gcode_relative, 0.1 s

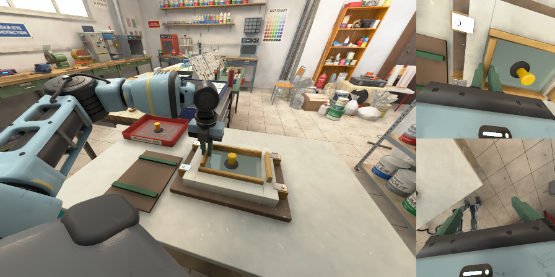R 429 -349 197, 0 0 -100, 0 -100 0, 110. L 506 275 84, 0 0 -100, 34 -94 0, 12. Base. Camera 195 50 422, 66 46 -59, 57 -82 0

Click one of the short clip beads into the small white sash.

T2 G91 G1 X-1.7 Y2.6 Z-2.6 A0.0 B0.0 C0.0 S0.0
